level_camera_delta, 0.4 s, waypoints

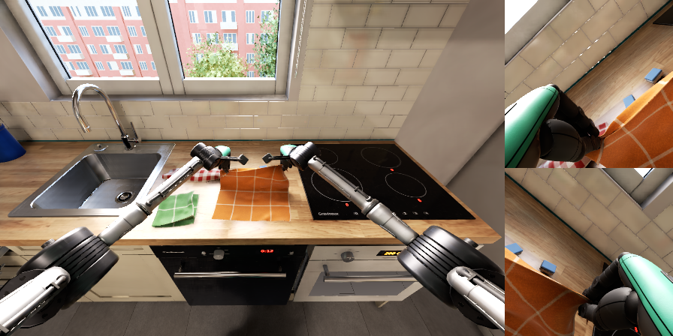R 121 464 578, -2 96 27, -7 -27 96, 0, tips 13 40 125, 20 49 125, 3 47 125, -13 47 121, -28 49 109. L -99 470 576, 2 97 26, -10 26 -96, 0, tips 14 -38 126, 18 -51 126, 3 -48 126, -13 -47 122, -28 -49 110. Base. Head 0 39. Camera 733, 0 63 77, 100 0 0

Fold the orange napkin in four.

R497505457506500501501t505526489i500487494m501494497l500501500 L497505457507500499500t504472488i501514494m501508496r500499500l500499500 B500500500 E501500
